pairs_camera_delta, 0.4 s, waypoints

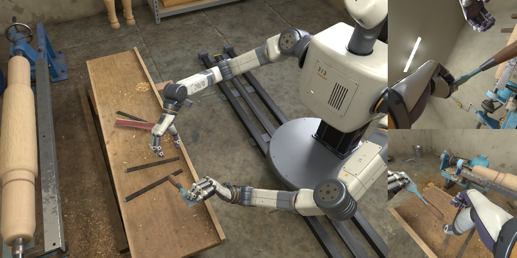R -95 80 1191, 24 90 36, -77 41 -49, 60, tips 15 9 124, 21 84 126, 4 85 126, -13 85 122, -28 87 109. L -13 234 1058, -86 42 -27, 32 88 35, 0, tips 15 -38 124, 18 -52 124, 5 -53 125, -12 -53 122, -29 -50 110. Base. Camera 1159, -4 -65 -76

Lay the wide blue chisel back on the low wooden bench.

R: position x=+0 y=+0 z=+0 grip=-1 thumb thumb_x=+0 thumb_y=+0 thumb_z=+0 index index_x=+0 index_y=+0 index_z=+0 middle middle_x=+0 middle_y=+0 middle_z=+0 ring ring_x=+0 ring_y=+0 ring_z=+0 little little_x=+0 little_y=-1 little_z=+0 | L: position x=+1 y=+65 z=+69 rotation rx=+10.9 ry=+5.1 rz=-1.5 thumb thumb_x=+4 thumb_y=-36 thumb_z=-19 index index_x=+2 index_y=+17 index_z=-8 middle middle_x=+0 middle_y=+10 middle_z=-6 ring ring_x=+0 ring_y=+5 ring_z=-2 little little_x=+2 little_y=+2 little_z=-1 | base forward=+0 left=+0 turn_left=+0.0
